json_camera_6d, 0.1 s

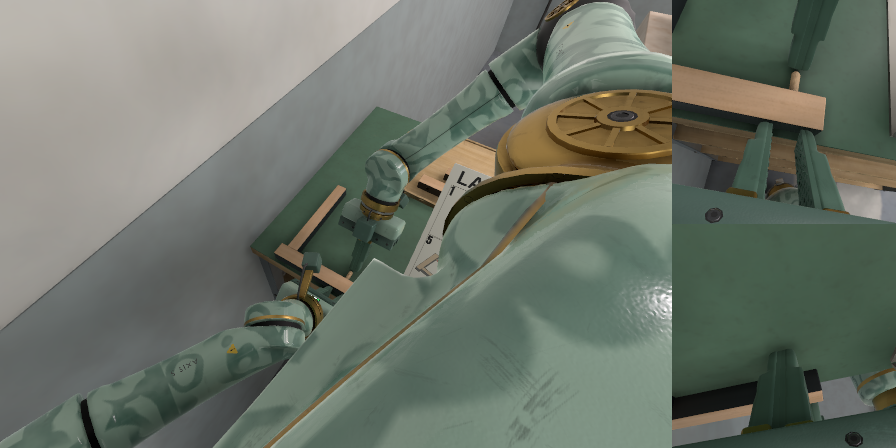R 41 80 664, -26 85 46, 85 43 -31, 0. L -5 136 622, 36 -1 93, 84 43 -32, 20. Base. Head -52 54. Camera 604, 0 -58 -81
{"right": {"position": [0.041, 0.080, 0.664], "rotation": [0.462, -0.303, 0.833, 0.847, 0.431, -0.313], "gripper": 0.000}, "left": {"position": [-0.005, 0.136, 0.622], "rotation": [0.400, -0.902, -0.165, 0.844, 0.432, -0.316], "gripper": 0.020}, "base": [0.000, 0.000, 0.000], "head": [-0.899, 0.950]}

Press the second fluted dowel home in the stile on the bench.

{"right": {"position": [0.040, 0.082, 0.663], "rotation": [0.463, -0.303, 0.833, 0.846, 0.431, -0.314], "gripper": 0.000}, "left": {"position": [-0.005, 0.136, 0.622], "rotation": [0.400, -0.902, -0.165, 0.844, 0.432, -0.316], "gripper": 0.020}, "base": [0.000, 0.000, 0.000], "head": [-0.899, 0.950]}
